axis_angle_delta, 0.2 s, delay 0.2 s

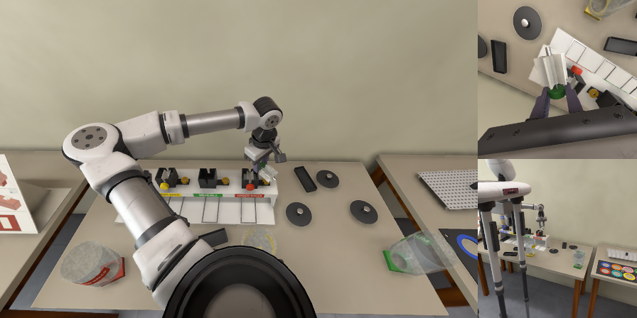R 648 -70 242, 5 -2 -100, -67 74 -5, 28. Base. Head 1 49. Camera 248 1 732, 66 1 -75, 1 -100 0

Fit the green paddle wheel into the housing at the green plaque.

position: -2.5 9.0 2.0; rotation: -0.34 0.13 0.93 18.0; gripper: 2.4
base: 0.0 0.0 0.0
